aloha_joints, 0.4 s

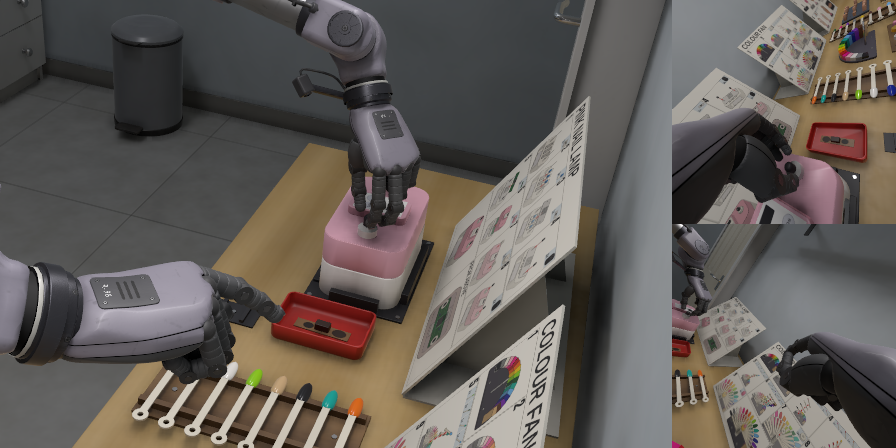R joints -34 23 127 66 -38 -53, 329 -200 293, 35 33 -88, 64 60 48, 0, tips 32 78 95, 26 110 122, 5 41 64, -11 37 59, -27 36 54. L joints -19 24 98 53 -53 -54, 324 326 140, 0 0 -100, -71 70 0, 27, tips 15 -26 124, 22 -68 126, 5 -68 125, -11 -40 66, -27 -38 59. Torso joints 700. Base. Camera 539 -686 759, -21 82 -53, 95 30 10
[-0.332, 0.415, 1.715, 0.921, -0.925, -0.944, 0.28, 0.015, -0.026, 0.124, 0.022, -0.068, 0.126, 0.005, -0.068, 0.125, -0.011, -0.040, 0.066, -0.027, -0.038, 0.059, -0.588, 0.408, 2.215, 1.149, -0.659, -0.921, 0.00, 0.032, 0.078, 0.095, 0.026, 0.110, 0.122, 0.005, 0.041, 0.064, -0.011, 0.037, 0.059, -0.027, 0.036, 0.054, 0.700, 0.000, 0.000, 0.000]

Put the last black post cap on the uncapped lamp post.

[-0.341, 0.424, 1.740, 0.918, -0.932, -0.923, 0.28, 0.015, -0.027, 0.124, 0.022, -0.068, 0.126, 0.005, -0.068, 0.125, -0.011, -0.040, 0.065, -0.027, -0.038, 0.059, -0.588, 0.408, 2.214, 1.149, -0.659, -0.922, 0.00, 0.032, 0.079, 0.095, 0.027, 0.110, 0.122, 0.005, 0.041, 0.064, -0.011, 0.037, 0.058, -0.027, 0.036, 0.054, 0.700, 0.000, 0.000, 0.000]
